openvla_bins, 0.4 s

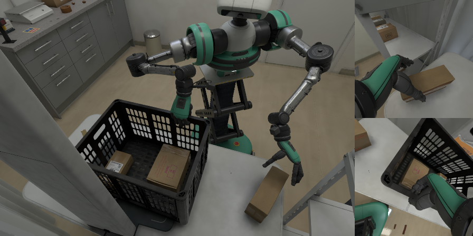R 46 8 871, 21 41 89, -37 87 -32, 12, tips 14 31 124, 20 57 124, 5 59 125, -12 59 122, -28 56 109. L 407 222 801, -31 88 37, -75 -46 47, 96, tips 15 12 123, 21 -104 125, 4 -106 126, -13 -106 122, -28 -104 102. Camera 934, -6 -68 -73

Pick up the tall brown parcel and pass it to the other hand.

80 136 124 129 130 132 1 128 128 128 128 128 128 128 128 128 128 128 128 128 128 128 131 149 149 128 128 128 255 128 128 128 128 128 128 128 128 128 128 128 128 128 128 128
